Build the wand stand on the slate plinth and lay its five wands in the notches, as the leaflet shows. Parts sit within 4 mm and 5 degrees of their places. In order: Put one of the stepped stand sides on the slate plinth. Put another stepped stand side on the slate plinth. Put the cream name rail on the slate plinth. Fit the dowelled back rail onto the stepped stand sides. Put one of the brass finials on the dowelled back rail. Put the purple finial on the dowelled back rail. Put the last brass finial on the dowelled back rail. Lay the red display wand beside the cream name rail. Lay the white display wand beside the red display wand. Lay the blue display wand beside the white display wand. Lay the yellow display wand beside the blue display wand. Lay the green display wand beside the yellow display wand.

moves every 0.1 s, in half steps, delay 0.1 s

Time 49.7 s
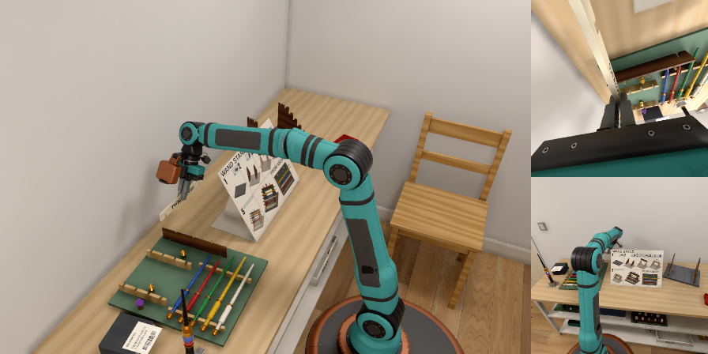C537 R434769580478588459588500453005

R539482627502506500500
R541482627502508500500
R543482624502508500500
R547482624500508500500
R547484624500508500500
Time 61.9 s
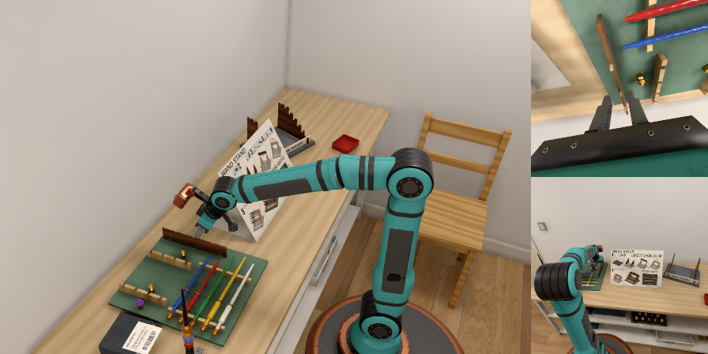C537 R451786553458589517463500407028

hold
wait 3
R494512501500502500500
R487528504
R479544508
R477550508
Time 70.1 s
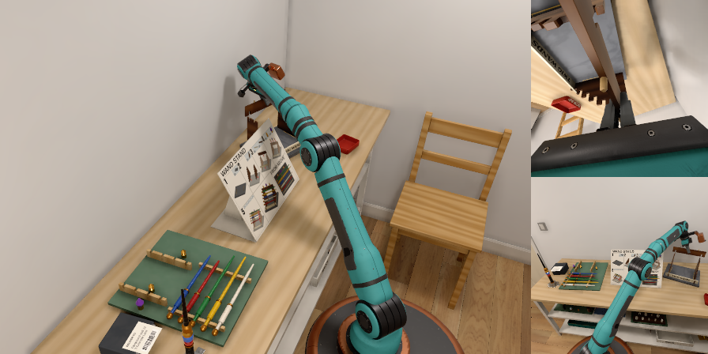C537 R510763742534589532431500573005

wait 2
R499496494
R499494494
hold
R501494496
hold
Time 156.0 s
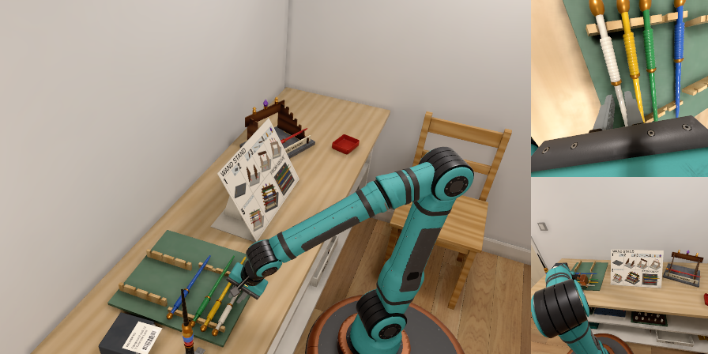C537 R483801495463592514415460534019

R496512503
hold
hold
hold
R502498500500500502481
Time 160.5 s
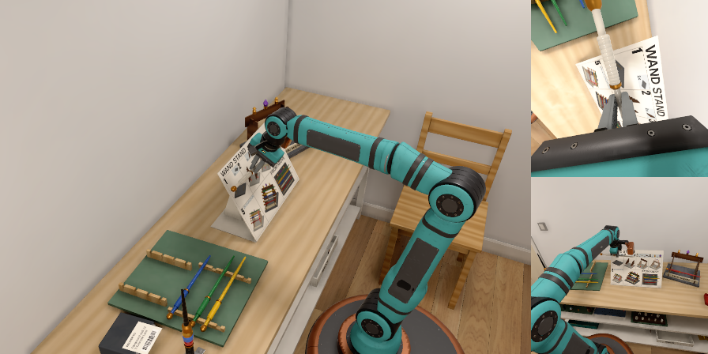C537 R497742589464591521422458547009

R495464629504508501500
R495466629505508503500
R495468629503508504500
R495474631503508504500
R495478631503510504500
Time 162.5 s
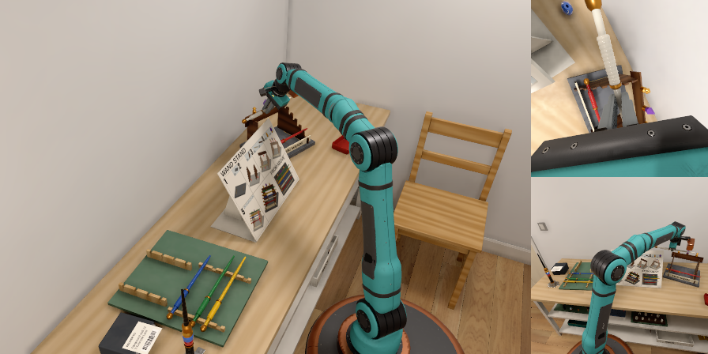C537 R509750701464587534437451560009

R580580559
R579582553502504500500
R575582545502504500500
R559576536
R542568529500504502500
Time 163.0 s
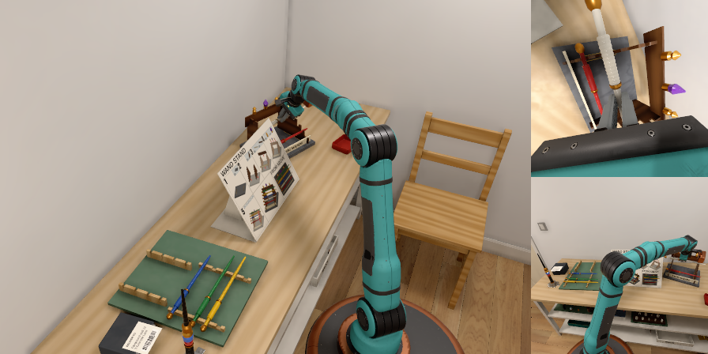C537 R526769715465587536439450561009

R518550521
R502536514
R495518507
R496506501
hold
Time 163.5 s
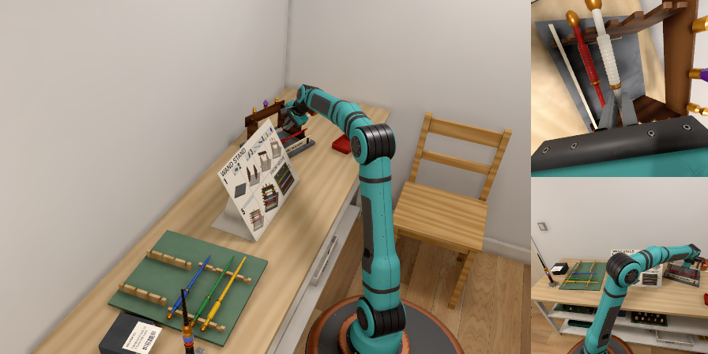C537 R531781720465586536440450562009

hold
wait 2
R499496496
hold
hold
R501496496
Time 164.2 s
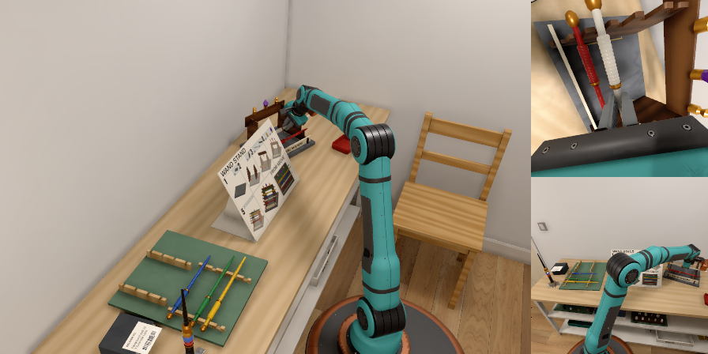C537 R531781720465586536440450562009

hold
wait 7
R494504503
R491514508
R490524510
R495526505
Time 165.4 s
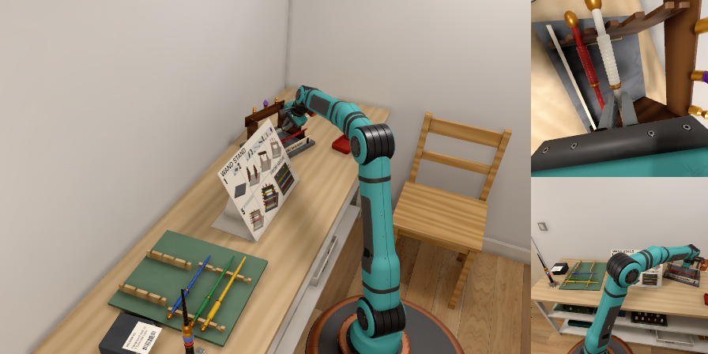C537 R530782720465586536440450562009

R498526500
R500524498
R502516498500500498500
R502506498
hold
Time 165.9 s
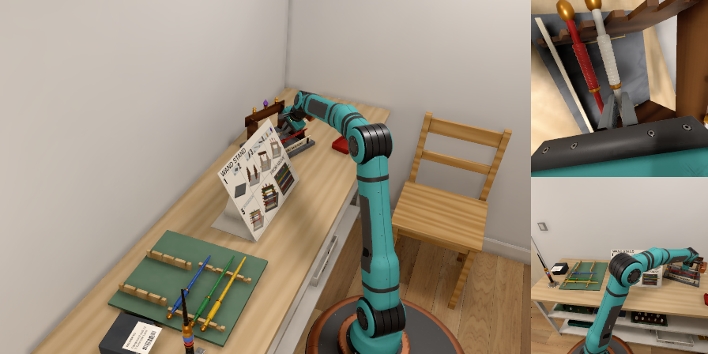C537 R529788721465586536440450562009

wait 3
R502496498502500500500
hold
hold
R500498498
hold
hold
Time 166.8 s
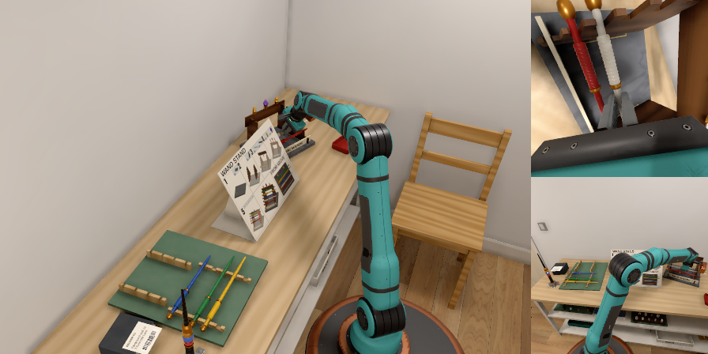C537 R529789721465586536440450562009

hold
R502496498500500500510
hold
hold
hold
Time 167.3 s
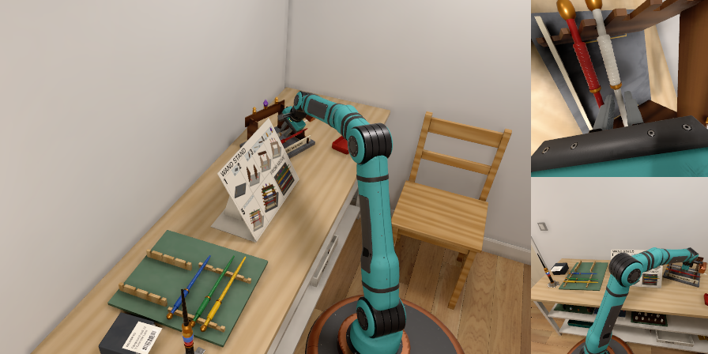C537 R529789721465587536440450562019

hold
hold
R507482493
R513464483
R523448461
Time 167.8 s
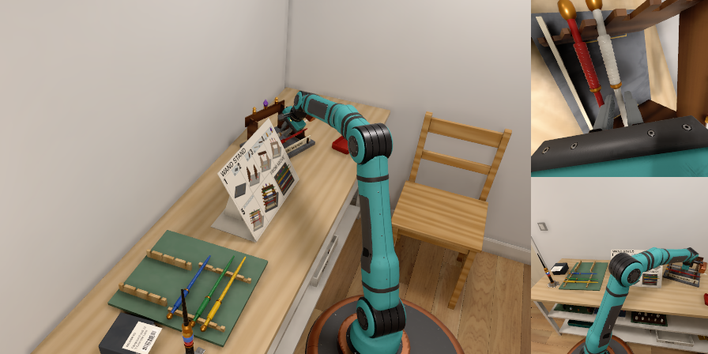C537 R530788721465587536440450562019

R529446438500498500500
R535452410500496500500
R535462390500496498500
R535472378498494498500
R532478372498494498500
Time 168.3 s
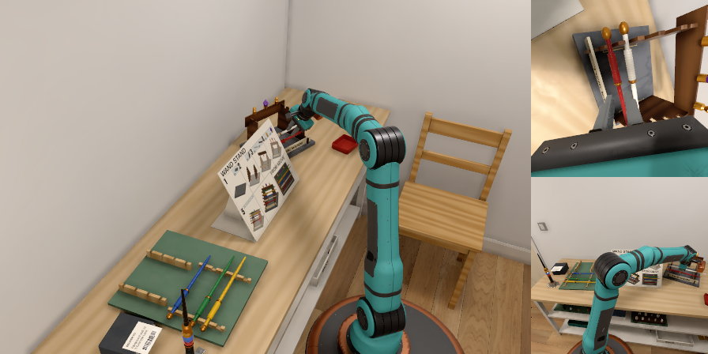C537 R536778704465587536439450561019

R527482369498494498500
R520484366497494496500
R514486365497494496500
R506488367495494497500
R498490366495494497500
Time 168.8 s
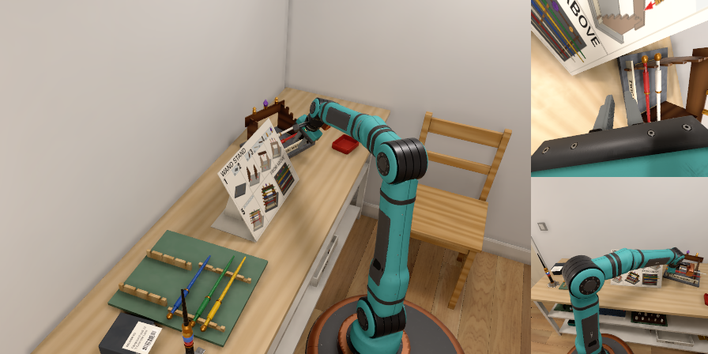C537 R541774675465588533435452559019

R490492366495492495500
R480494367495492495500
R474494368495492497500
R466496370495492497500
R462498371497492496500
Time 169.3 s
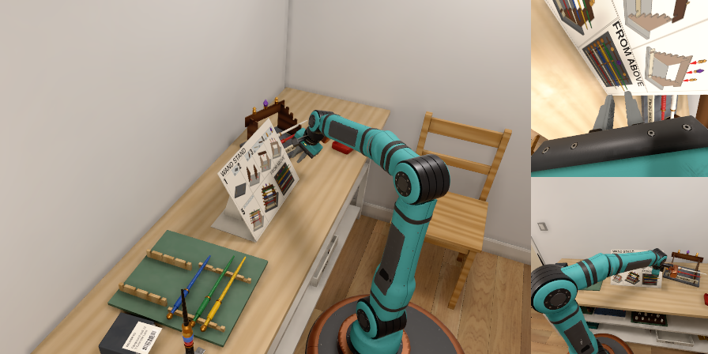C537 R538773645466590528431456557019

R455500374497492496500
R451500375497492496500
R447502375495492497500
R445502378496490499500
R440504381498490498500
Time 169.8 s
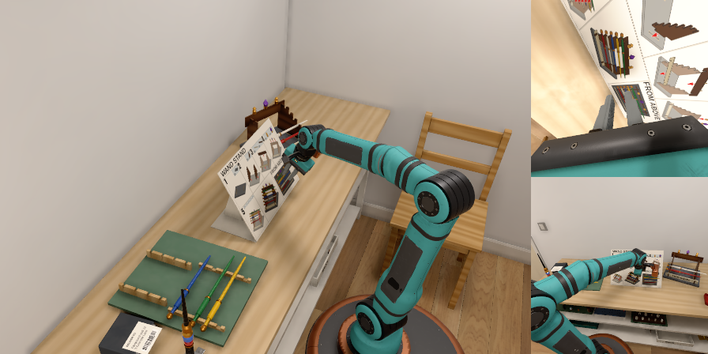C537 R527774617467591525426459554019

R438504381498490498500
R434504384498492498500
R434506384498492500500
R433508386498492500500
R431508387498492502500
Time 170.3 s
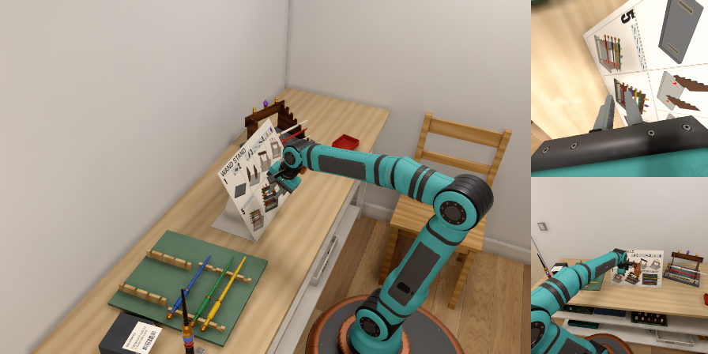C537 R513776590467592522422461549019

R427508387498492502500
R427508387498490502500
R425510388498490502500
R423510390498492502500
R423512390500492502500
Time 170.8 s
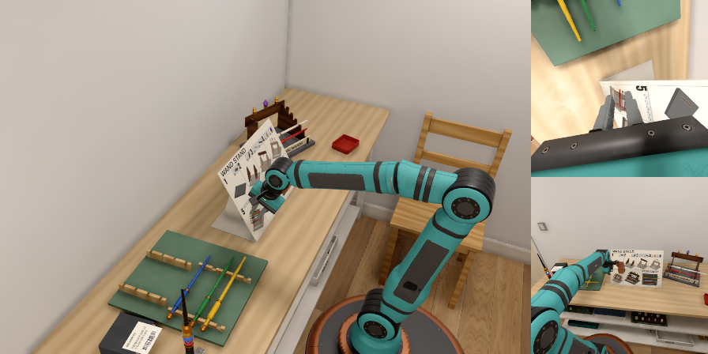C537 R497778565465592520419460544019

R422512392500492502500
R421514390498492502500
R420514393498492502500
R420516393
R418518395498494502500
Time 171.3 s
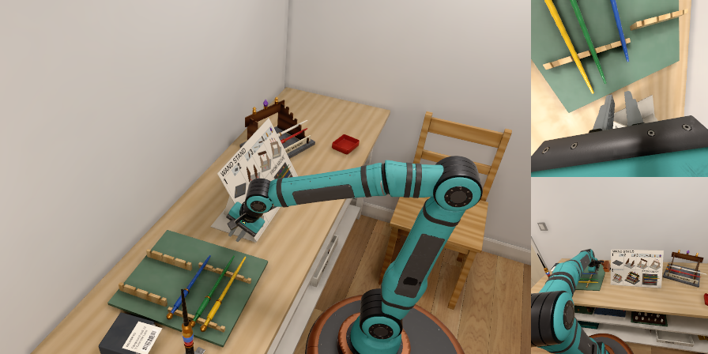C537 R479782541464591518417459539019

R418518395498494502500
R416520395498492500500
R417522399
R420526405498494500500
R429528421
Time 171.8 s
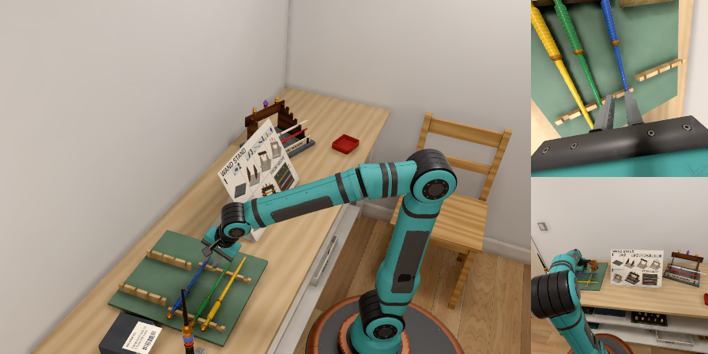C537 R461787518463591517416459536019

R442530439
R457530467498498500500
R473530487
R490520500
hold
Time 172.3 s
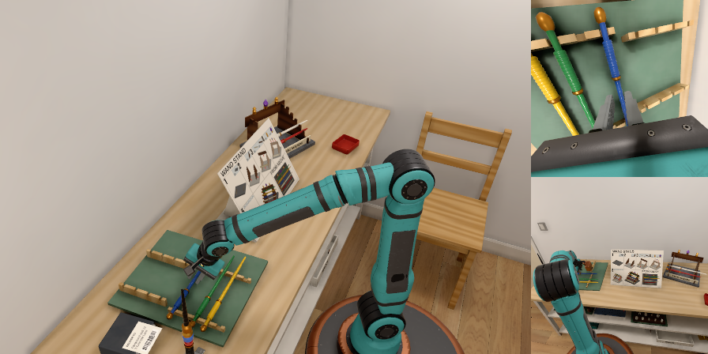C537 R450794508463592515415460535019

hold
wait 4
R503498504
hold
hold
hold
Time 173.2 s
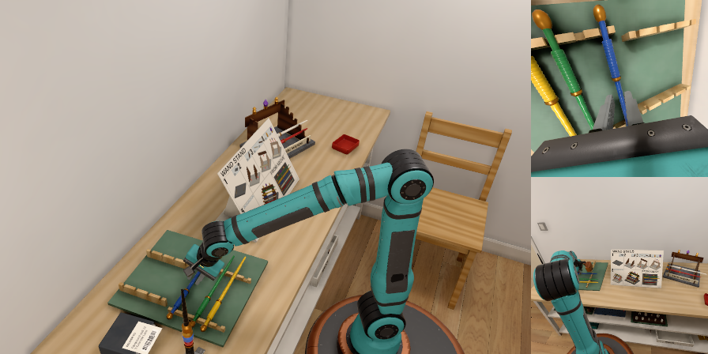C537 R450795508463592515415460535019

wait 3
R495518505
R487538506502500502500
R481550509
R483542507
R491524506
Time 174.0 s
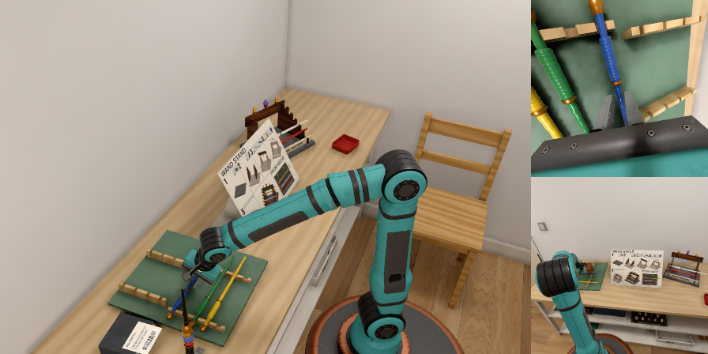C537 R447801510462591516415459534019

hold
hold
hold
R502498500500500500481
hold
hold
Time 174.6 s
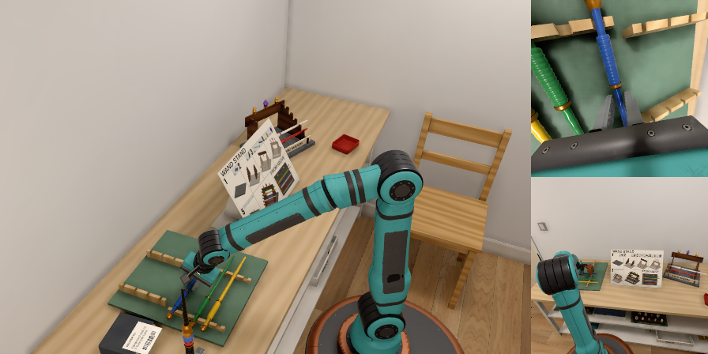C537 R447804510462591516416459534019

hold
R502494502
R502480502
R502464502
R502448500
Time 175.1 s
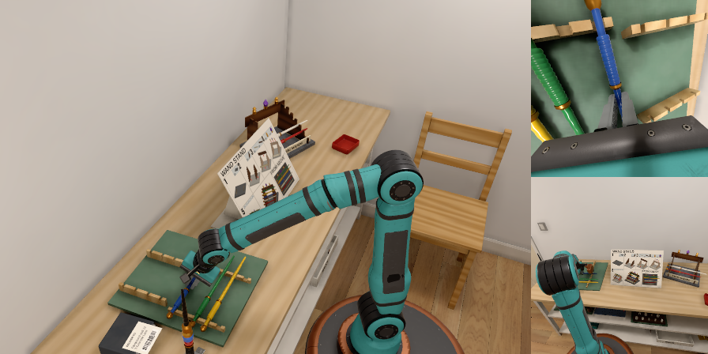C537 R447802510462591516415459534009

R502440500
R502446500
R502458502
R502476502
hold
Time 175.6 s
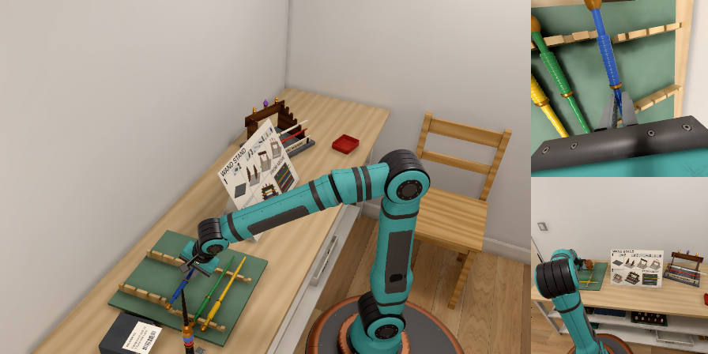C537 R447792510462591516415459534009

hold
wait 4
R500478502
R497458507
R490436526
R482424548498502500500
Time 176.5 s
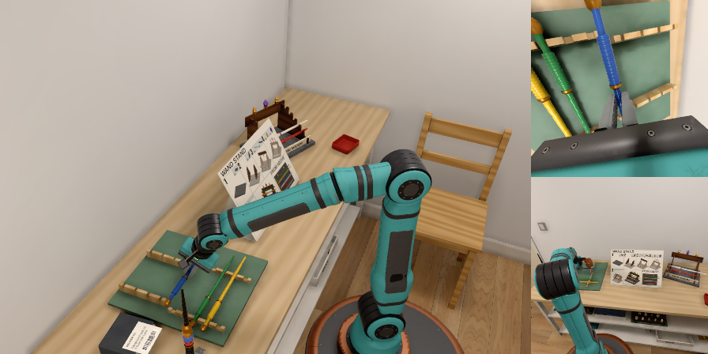C537 R446787511462591516415459534009

R477418573498504502500
R474414590500504502500
R476414602502504502500
R481416609502506502500
R486422614
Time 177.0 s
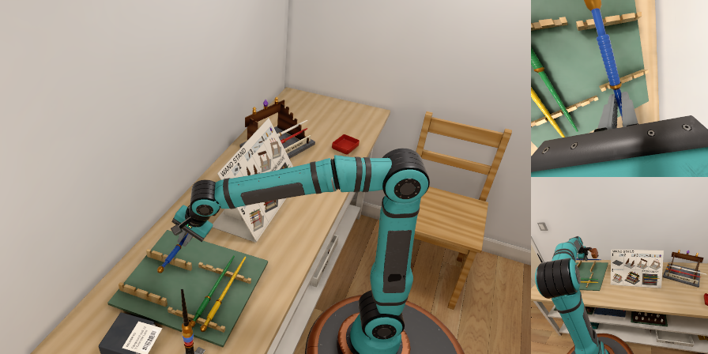C537 R440769529462591517416459536009

R493426617501506504500
R497432620500506502500
R502434622502508502500
R506440623502508502500
R510442624502508502500
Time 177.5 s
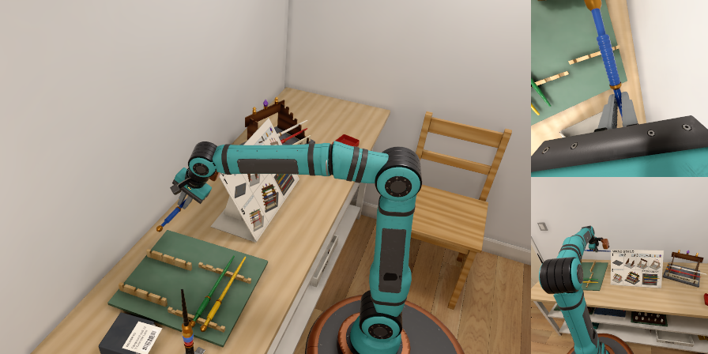C537 R439754555462591519419458540009

R517446627502508502500
R521450628502508502500
R527456629502508502500
R531460628503508504500
R535462628
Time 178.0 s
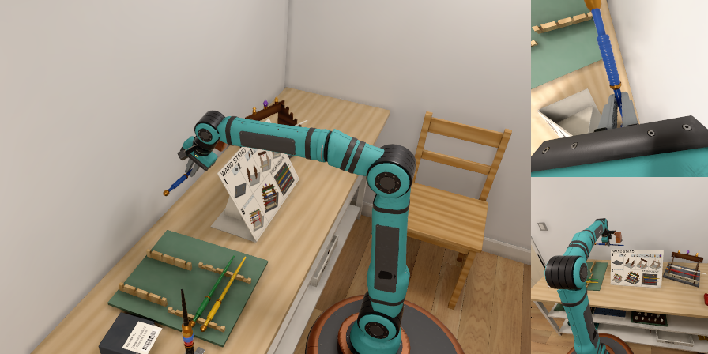C537 R443743584462590521422457544009

R539466627502508502500
R543470626500508502500
R545476626502510502500
R549478625502508502500
R553482625502508502500
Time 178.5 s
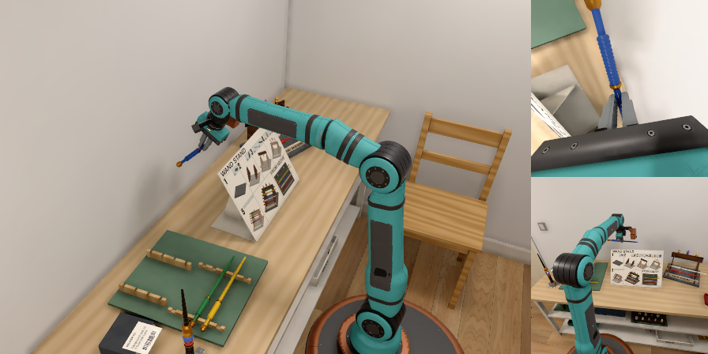C537 R452736613462589524425455548009

R557488624502508502500
R561492623502508502500
R564496620502508502500
R566498618502508502500
R568504616502508502500
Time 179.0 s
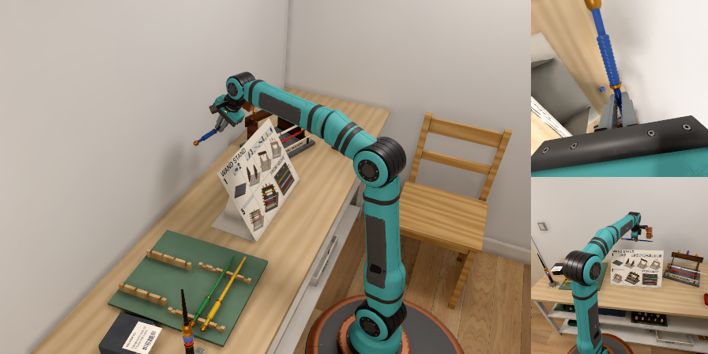C537 R465734642462589527429454552009

R570506615502508500500
R573510613502508502500
R575516612502508502500
R576520608502508502500
R578522606502508502500
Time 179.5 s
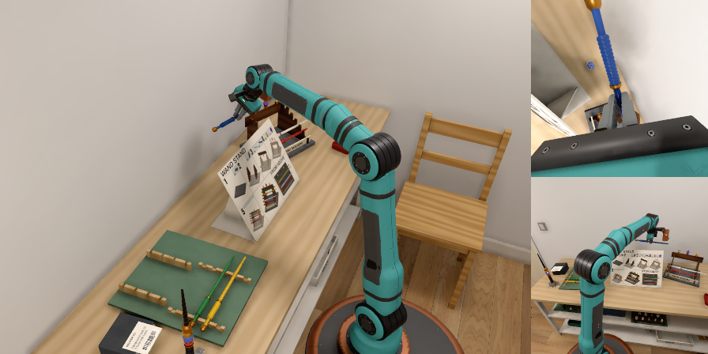C537 R481737668463588530432452556009

R580528603502508502500
R581532601502508502500
R583538599502508500500
R583542597502506500500
R584546595502506502500
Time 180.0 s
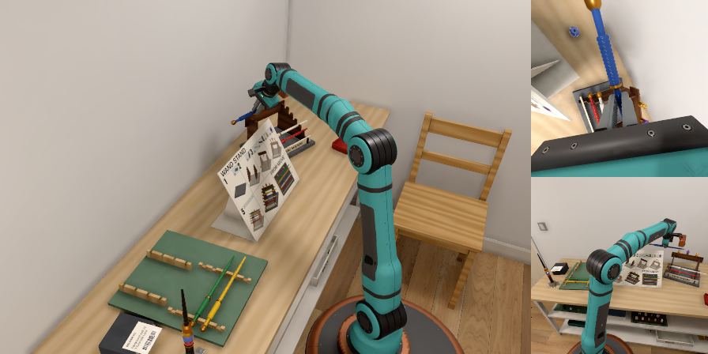C537 R499745692464587533436451559009

R585550590502506502500
R585556586502506502500
R582562583502506500500
R579570577502506500500
R572574572
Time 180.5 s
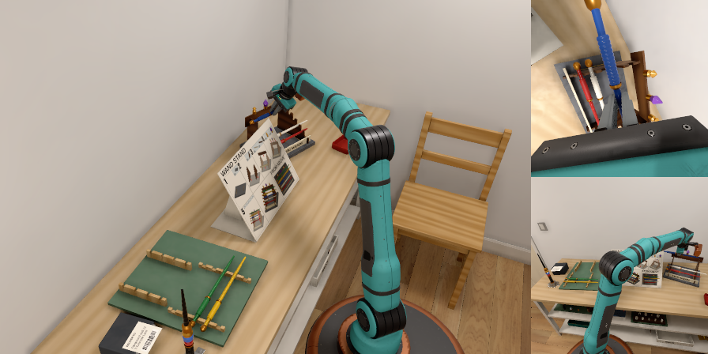C537 R517758712464587535439450561009

R555572559502504502500
R535566547
R514552530
R499538518
R495520507
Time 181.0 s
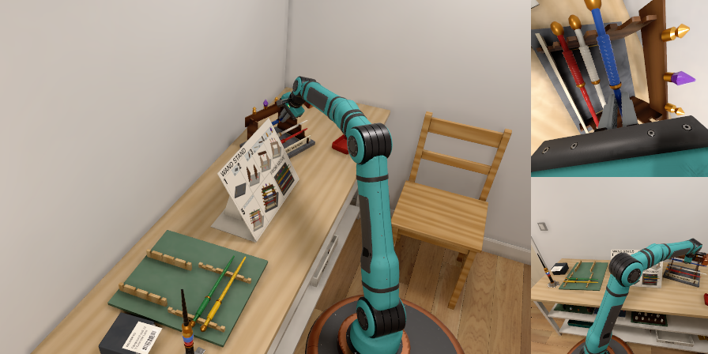C537 R527774724464586536441449562009

R496506501
hold
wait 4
R499496494
hold
hold
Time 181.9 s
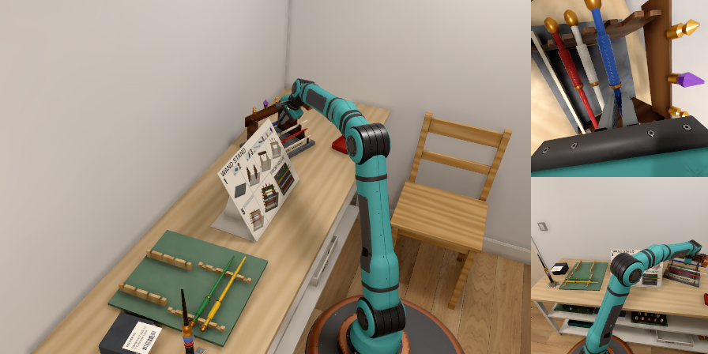C537 R526776725464586537441449562009

hold
R502496498
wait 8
R496504503
R491514506500502498500
R491524508
R494528503
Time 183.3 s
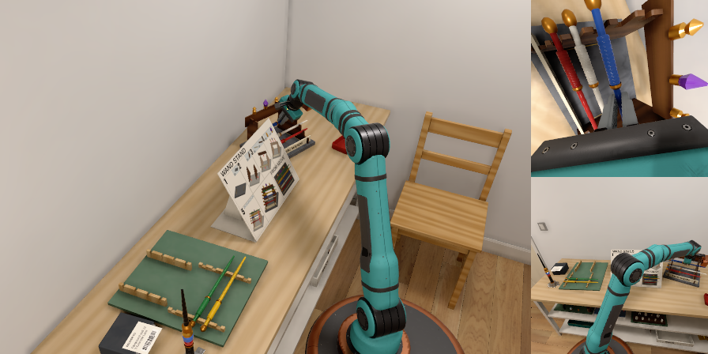C537 R525778726465586537441449563009

R500528500
R500526498
R500516498
hold
hold
